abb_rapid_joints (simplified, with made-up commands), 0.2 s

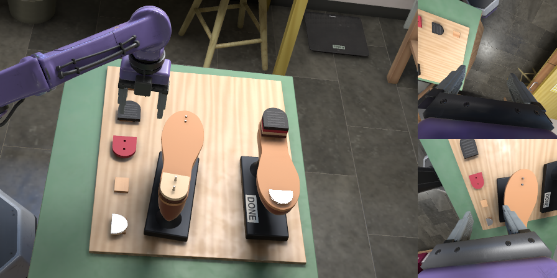R joints 154 40 40 88 95 114 -88, 497 -284 216, 0 -1 -100, 98 -21 0, 67. L joints 143 1 23 32 46 -150 73, 556 188 354, 0 0 -100, 0 100 0, 94. Torso joints 652. Base. Camera 324 -1273 1250, 21 64 -74, 98 -16 14
T_ROB_R: MoveAbsJ [153.8,40.4,39.8,88.4,95.1,114.1,-87.9], v10, fine, tool0;
T_ROB_R: g_MoveTo 67.3;
T_ROB_L: MoveAbsJ [143.4,1.0,22.5,31.7,46.2,-149.5,73.1], v10, fine, tool0;
T_ROB_L: g_MoveTo 94.0;
Set_torso [652.3];
Set_base [0.0,0.0,0.0];

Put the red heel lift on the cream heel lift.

T_ROB_R: MoveAbsJ [149.4,42.9,43.2,99.0,96.4,104.0,-74.6], v300, fine, tool0;
T_ROB_L: MoveAbsJ [143.2,1.0,22.5,31.5,46.2,-149.7,73.2], v10, fine, tool0;
Set_base [-0.3,0.0,0.0];
